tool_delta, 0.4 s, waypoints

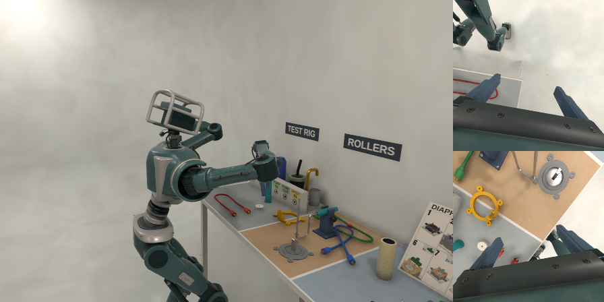R 196 495 1316, 15 99 -6, -28 -1 -96, 110. L -328 442 1814, 0 100 0, -42 0 91, 110. Base. Camera 718, 0 23 97, 100 -1 0

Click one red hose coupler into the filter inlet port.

R500501500500500500500 L500499500 B525538513
